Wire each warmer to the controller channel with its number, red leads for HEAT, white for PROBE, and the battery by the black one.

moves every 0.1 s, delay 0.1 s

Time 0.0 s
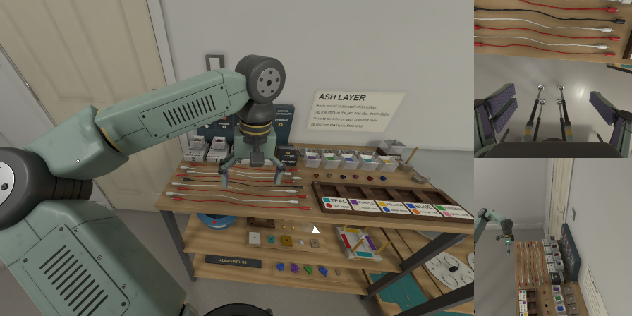C536 R509576326500600500600500498120e432541287

hold
R500497500
R500490500e500491500
R500482500e500482500
R500476500e500477500
R500476500e501477500
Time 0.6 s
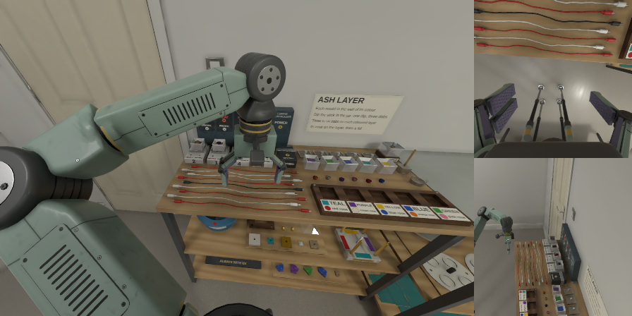C536 R509575326500600500600500498120e432541287

R500480500e500480500
R500486500e499482500
hold
hold
R500500500
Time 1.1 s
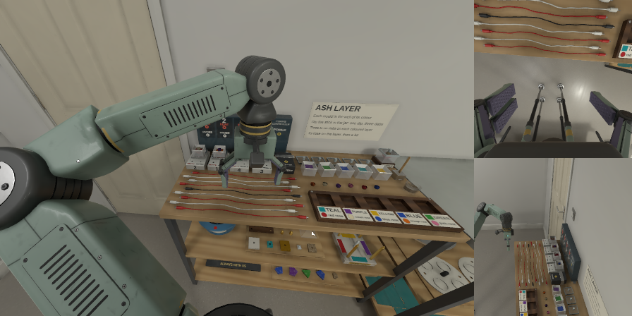C536 R509577326500600500600500498120e432541287

hold
hold
B502501499
B508507497
B518516493
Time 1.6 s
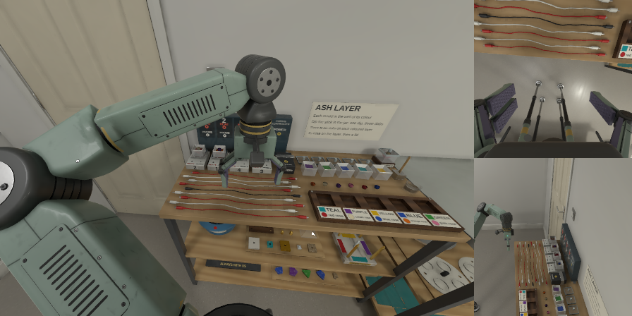C536 R509576326500600500600500498120e431541288

B528526489
B534532486
B538535484
B538534484
B534530486
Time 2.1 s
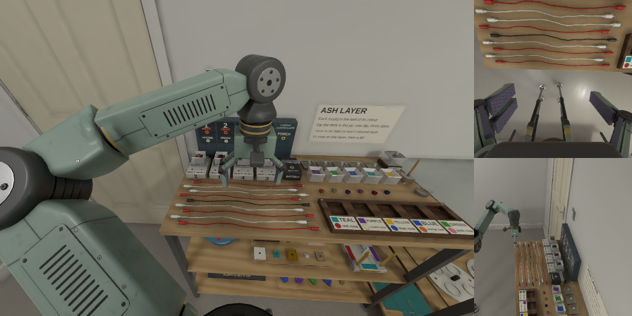C536 R509576326500600500600500498120e433541285

B526523489
B516515493
hold
hold
hold
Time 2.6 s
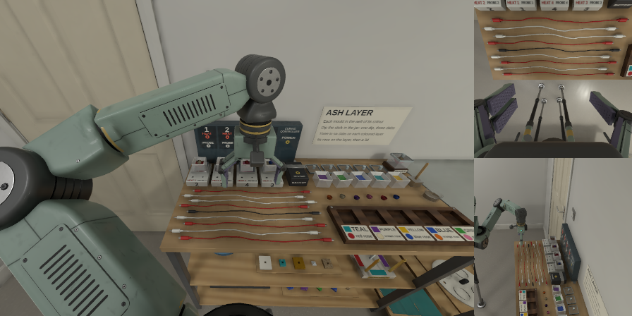C536 R509576326500600500600500498120e432541287

hold
hold
hold
R501493511506497495500
R501485524512494490496
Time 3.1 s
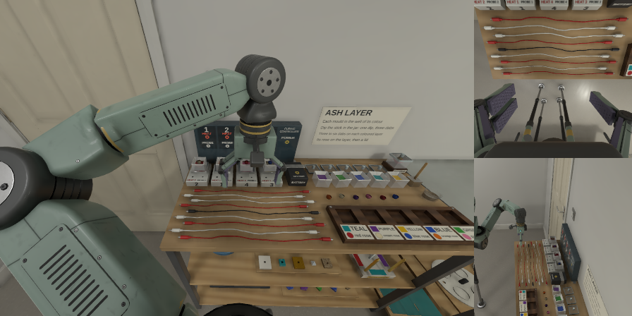C536 R509575328502600503600498499120e431542287

R503475534518491484500
R508468538520490479494
R511461541520489476500
R512458540518491475500e489517495
R513455537517492473500
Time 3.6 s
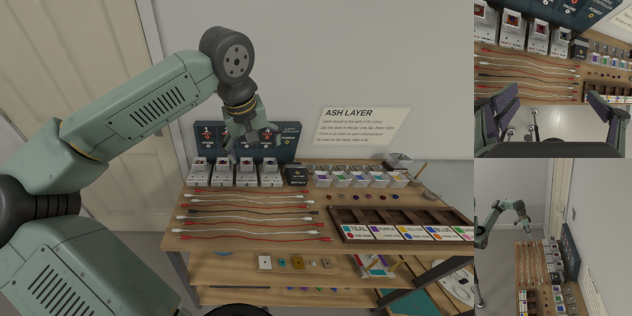C536 R514556349537584540589456509113e425549283

R513452535516494472496
R514448533515495471500
R514448530514496472497
R513446527513498471500
R512444526513499470500
